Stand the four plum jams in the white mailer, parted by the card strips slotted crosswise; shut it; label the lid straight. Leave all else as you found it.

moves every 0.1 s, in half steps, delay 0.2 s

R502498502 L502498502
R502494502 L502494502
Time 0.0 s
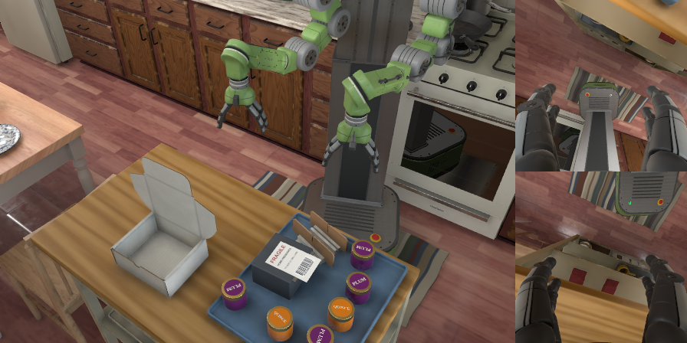C542 R478726565500600500597500475126t518426647i518574647m482574647r482426647e530691615 L559726511500600500403500525126t518574647i518426647m482426647r482574647e608679569

R502480500e500484500 L502482502e500484498
R502464500e500468500 L502466500e500468498
R504450502e500454500 L502450500e500454498
R504446502e500448500 L504444502e500450498
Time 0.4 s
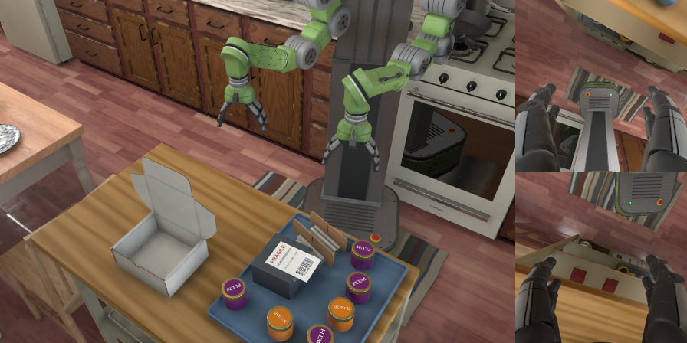C542 R478724565500600500597500475126t518426647i518574647m482574647r482426647e530690615 L559724511500600500403500525126t518574647i518426647m482426647r482574647e608678569

R502448502e500450500 L504446502e500452500
R502452502e498454498 L502454502e500454498
R502454502e498456500 L502456500e500454498
R502454500e500456500 L502454500e500454498
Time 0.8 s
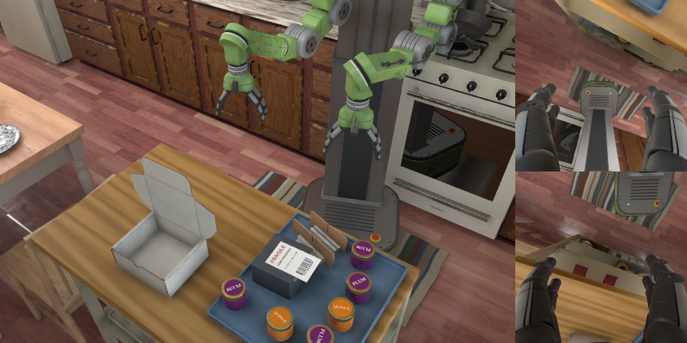C542 R478714565500600500597500475126t518426647i518574647m482574647r482426647e530679615 L559714511500600500403500525126t518574647i518426647m482426647r482574647e608668569

R502458500e500458500 L502456502e500458500
R504468502e500468500 L502468502e502464502
R504482502e502484500 L504484502e502478502
Le500494500
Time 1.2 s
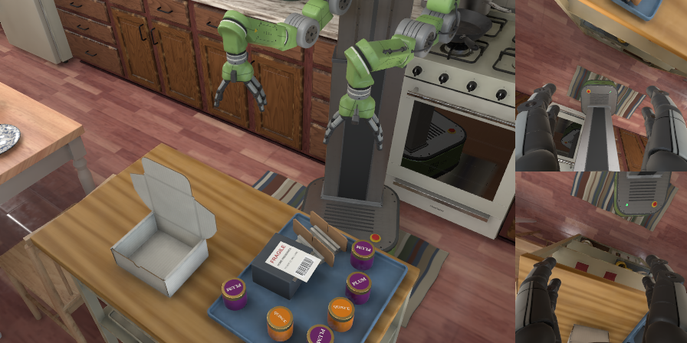C542 R478704565500600500597500475126t518426647i518574647m482574647r482426647e530670615 L559704511500600500403500525126t518574647i518426647m482426647r482574647e608658569

hold
hold
R502498502
R502498502500498500500t500502500i500498500m500498500r500502500 L504498501500498500500t500498500i500502500m500502500r500498500
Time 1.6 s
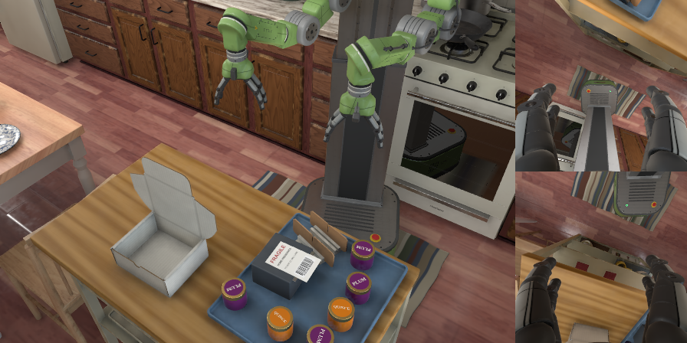C542 R478703565500600500597500475126t518426647i518574647m482574647r482426647e530668615 L559703511500600500403500525126t518574647i518426647m482426647r482574647e608656569

R502500500500488500500t500508500i500492500m500492500r500508500 L513500494500488502500t500492500i500508500m500508500r500492500
R502500496500474500500t500512500i500488500m500488500r500512500 L526504485500474502500t500488500i500512500m500512500r500488500
R503502492500456500500t500511500i500489500m500489500r500511500 L544508473498456502500t500489500i500511500m500511500r500489500
R504504488500440500500t500508499i500489499m500489499r500511499 L557512463498442502500t500492500i500511500m500511500r500489500
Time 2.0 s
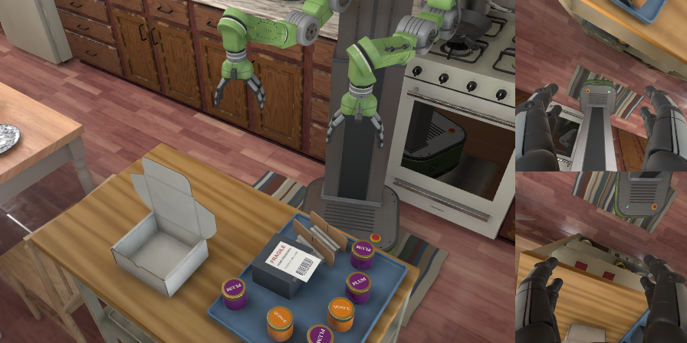C542 R478703564500600500598500481121t518432647i518568647m482568647r482432647e530668615 L560703510499600500402499519121t518569647i518431647m482431647r482569647e609656569

R504506486500434500500t500506500i500489500m500489500r500511500 L566514460499436504500t500494500i500511500m500511500r500489500
R504506486500432500500t500505500i500489500m500489500r500511500 L569514462499434504500t500495500i500511500m500511500r500489500
R504504488500432500500t500506500i500488500m500488500r500512500 L571514469498434504500t500495500i500511500m500511500r500489500
R504504488500434500500t500507500i500489500m500489500r500511500 L570512473498434504500t500493500i500511500m500511500r500489500
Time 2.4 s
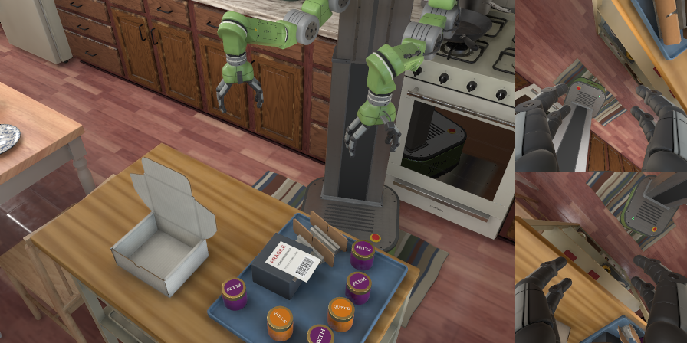C542 R478705562501600501599499517098t518442647i518556647m482556647r482444647e529667614 L570706504498600499401498484098t518558647i518444647m482444647r482556647e613660567

R502506488500434500500t500508500i500489500m500489500r500511500 L570512475499434504500t500492500i500511500m500511500r500489500
R502506488500434500500t500509500i500488500m500488500r500512500 L572510477499434504500t500491500i500505500m500505500r500495500
R502506486498434500500t500509500i500488500m500488500r500512500 L573512481499434504500t500491500i500504500m500504500r500496500
R504506486498434498500t500509500i500488500m500488500r500512500 L572512485499434504500t500491500
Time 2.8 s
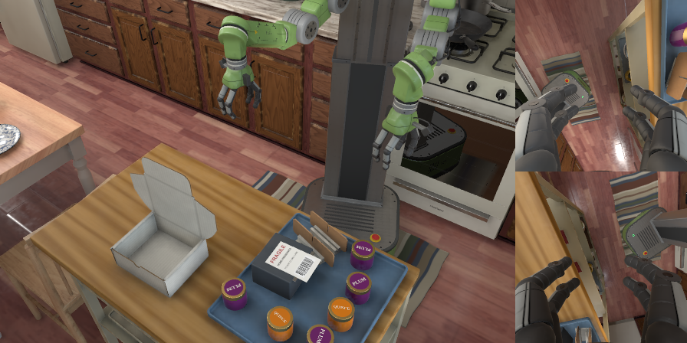C542 R478706559500600502575499566073t518451647i518541647m482541647r482459647e528665613 L586709496495600497424494435074t518549647i518458647m482458647r482542647e619665567

R504504486500432500500t500509500i500489500m500489500r500511500 L572512487499434504500t500498500i500511499m500511499r500489499
R504504486500432500500t500512500i500494500m500494500r500506500 L574512491499434504500t500499500i500501500m500501500r500499500
R502504486498432500500t500512500i500495500m500495500r500505500 L575510495499434504500t500499500
R502506486498434498500i500499500m500499500r500501500 L573510499499436504500
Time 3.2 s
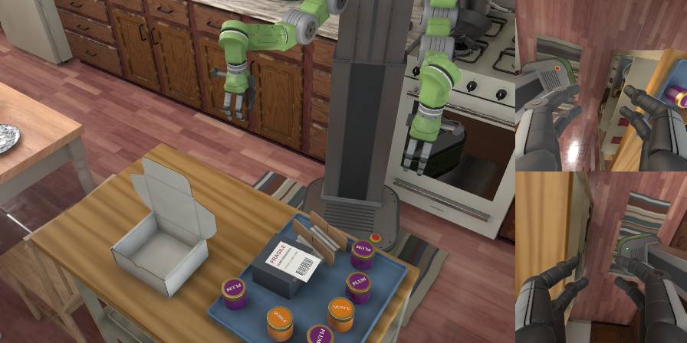C542 R479708555500600502535498594048t518463647i518527647m482527647r482473647e527665611 L601712493494600494464492407060t518541647i518464647m482464647r482536647e625670568

R504506484498434500500t500505498i500488497m500488497r500512497 L572510501499436504500
R504506484500432500500t500502500i500499500m500499500r500501500 L572510503501434504500
R504504484500432500500t500505499i500494498m500494498r500506498 L572508507501434506500
R502504484498434500500t500513497i500487495m500487495r500513495 L571508511499434506500
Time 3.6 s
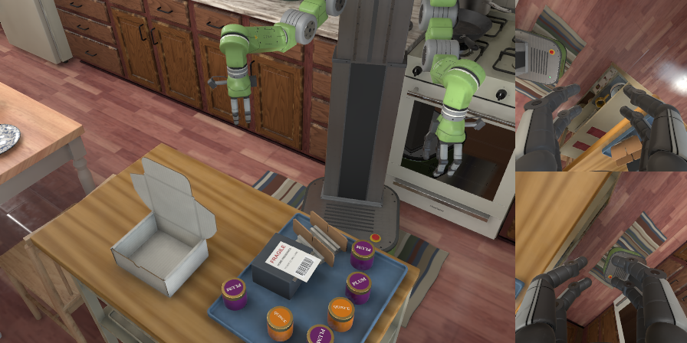C542 R479709552500600501487499599031t518474646i518520646m482520646r482480646e527664609 L616714492494599491511492401062t518540647i518461647m482461647r482539647e631675571

R502504486498434500500t500501501i500504501m500504501r500496501 L571510515499434506500
R504504486498432500500 L570508519499434506500
R504504484498432500500t500494502 L568506523499436506500e515510524
R506506483498434500500 L565506524499436506500
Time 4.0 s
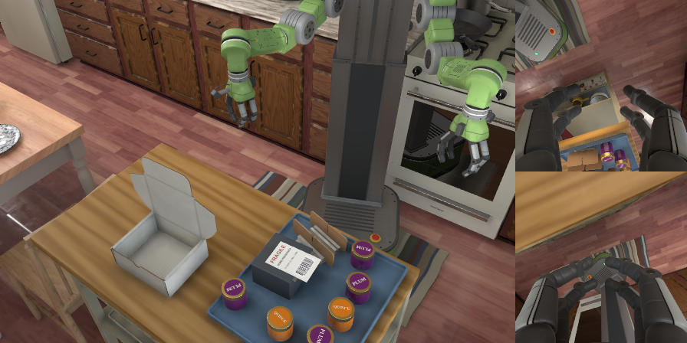C542 R479711548500600502442499581020t518480646i518516645m482516645r482484645e526663607 L631716494494599488556493417062t518540647i518461647m482461647r482539647e635679574

R504506482498434500500 L563506526499434508500
R504506484498434500500 L561508528499436508500
R504502486498444500500 L551504525499446506500
R505502491498460500500 L536502521501460504500
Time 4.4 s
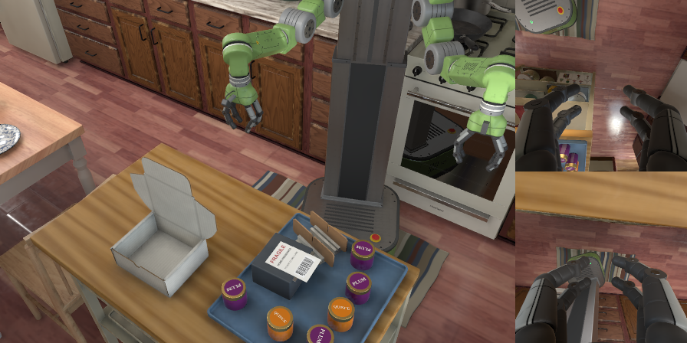C542 R480712544500600501410500544032t518476647i518524647m482524647r482476647e525662606 L645718499495599484588497452062t518540647i518461647m482461647r482539647e638682580

R501500496500478500500 L519500512502478502500
R500500500500492500500 L507500505
hold
hold
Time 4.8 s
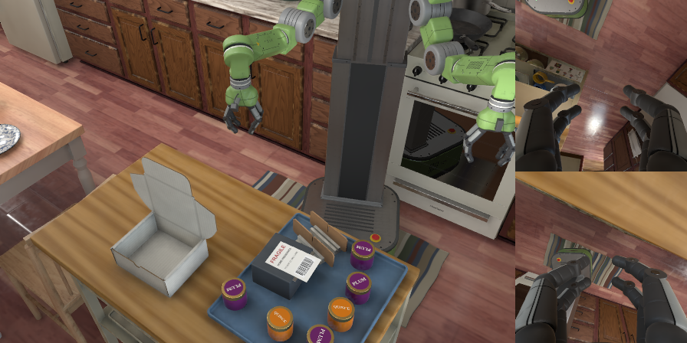C542 R481713542500600501402500520032t518476647i518524647m482524647r482476647e525661604 L651718503496599484597500475062t518540647i518461647m482461647r482539647e639684583

hold
hold
R499496504 L499498504
R501496504
R501498504
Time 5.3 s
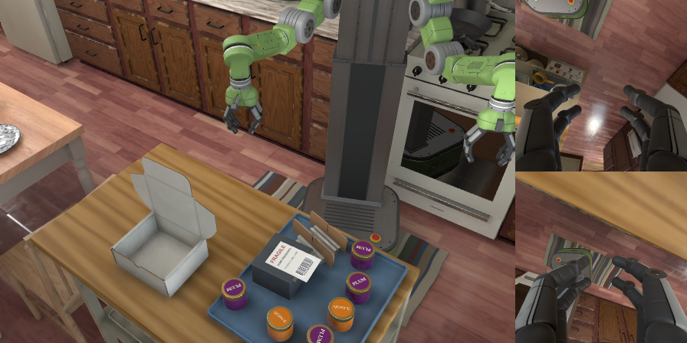C542 R481713542500600500402500520032t518476647i518524647m482524647r482476647e525661604 L651718503496599484597500475062t518540647i518461647m482461647r482539647e639684583

hold
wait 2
B503500498
B510499494
B518498488
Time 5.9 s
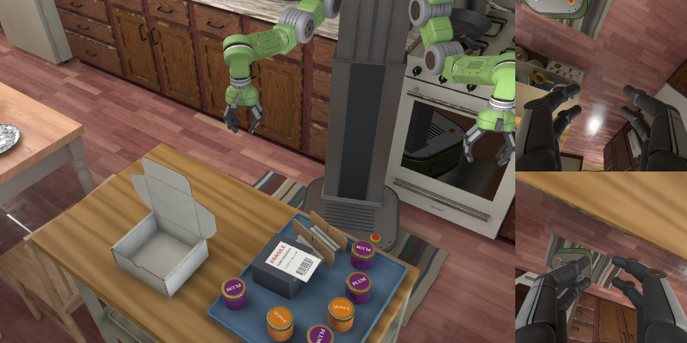C542 R481712543500600500402500520032t518476647i518524647m482524647r482476647e525661605 L651718503496599484597500475062t518540647i518461647m482461647r482539647e639684583

B526497483
B533496478
L497502496 B540495475
B545494471
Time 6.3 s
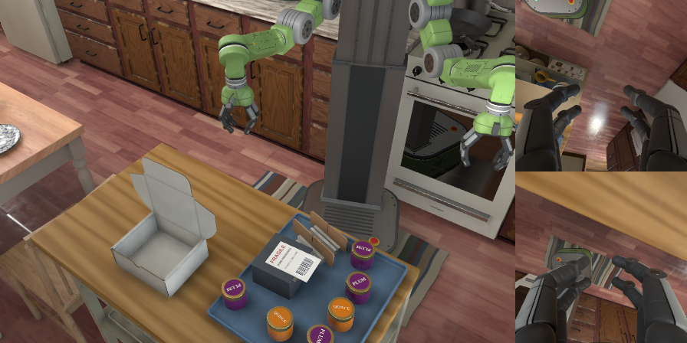C542 R476712541500600500403500523032t518476647i518524647m482524647r482476647e522661600 L646718496495599484596500472062t518540647i518461647m482461647r482539647e635684576

R498500500 B549493468
B553492465
B556492463
B558492462
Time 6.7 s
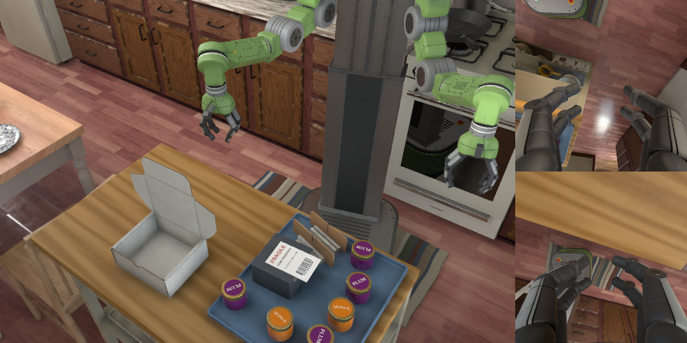C542 R462712533500600500405500531032t518476647i518524647m482524647r482476647e512661589 L627718474494599484593500464062t518540647i518461647m482461647r482539647e623684556

B558492462
B558492462
B556492463
B553493465
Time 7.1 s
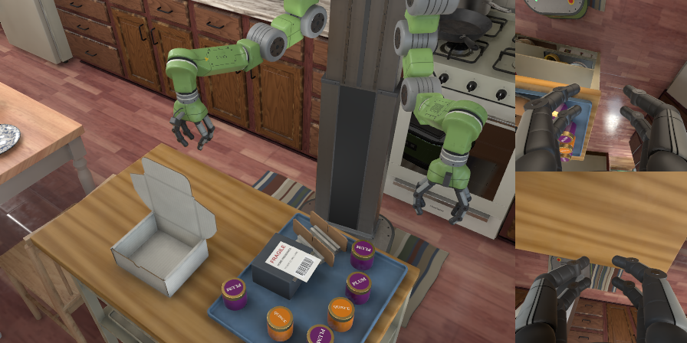C542 R442712525500600500409500541032t518476647i518524647m482524647r482476647e499661576 L600718449493599485589500454062t518540647i518461647m482461647r482539647e605684531

B549493468
B545494471
B540495474
B533496478
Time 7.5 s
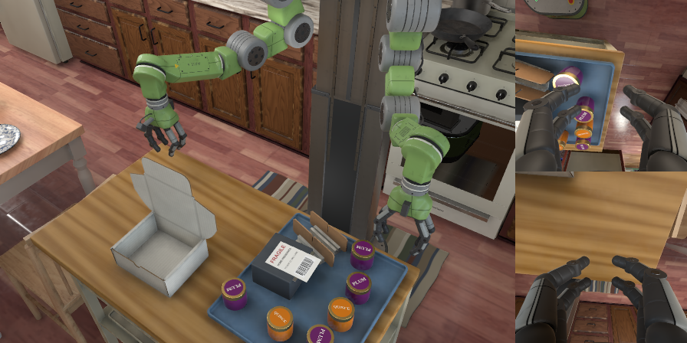C542 R423712521500600500414500550032t518476647i518524647m482524647r482476647e485661566 L571718428491599486584500445062t518540647i518461647m482461647r482539647e586684509

B526497483
B519498488
B511499493
hold
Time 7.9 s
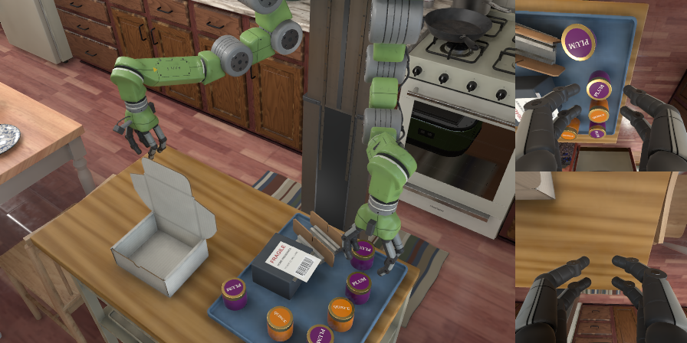C542 R410713518501600500417500556032t518476647i518524647m482524647r482476647e475661559 L552718417490599487580500440062t518540647i518461647m482461647r482539647e572684497

hold
hold
hold
hold
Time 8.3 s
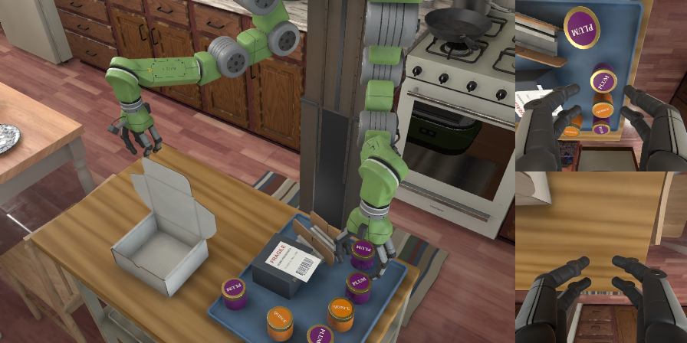C542 R408712519500600500418500557032t518476647i518524647m482524647r482476647e473661558 L549718415490599487579500439062t518540647i518461647m482461647r482539647e570684494

hold
hold
hold
hold
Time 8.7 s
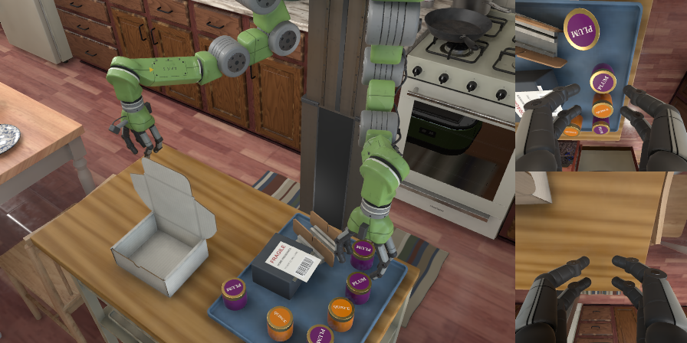C542 R408712518501600500418500557032t518476647i518524647m482524647r482476647e473661558 L549718415490599487579500439062t518540647i518461647m482461647r482539647e570684494

hold
R473494472498500498500e463506475 L504518502e500498498
R443490442497500496500 L506536501498500502500
R427488426495500495500 L504532501
